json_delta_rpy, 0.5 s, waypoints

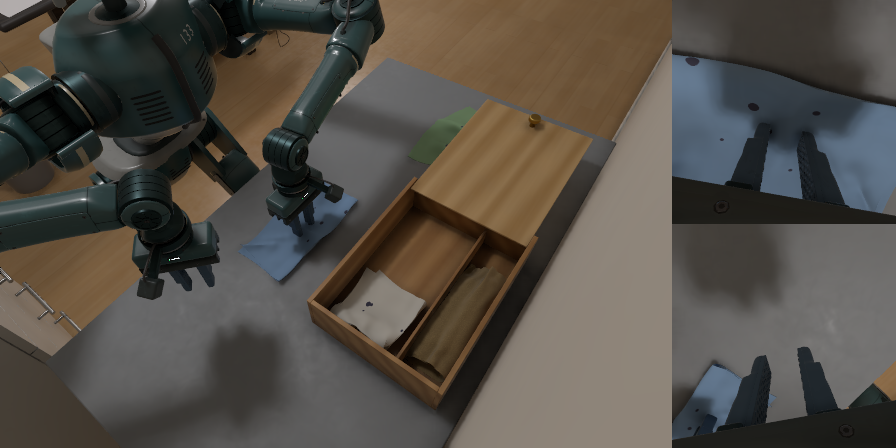R 408 -239 117, 0 1 -100, -67 -75 0, 26. L 415 -3 14, 2 1 -100, 0 -100 -1, 27. Base. Camera 833 -355 739, -40 43 -80, 79 62 -6

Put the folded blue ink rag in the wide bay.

{"right": {"position": {"x": -0.2, "y": 0.0, "z": 0.3}}, "left": {"position": {"x": 0.2, "y": -0.3, "z": -4.2}, "rotation": {"roll": -0.2, "pitch": 0.4, "yaw": 0.0}, "grip": 0.27}}
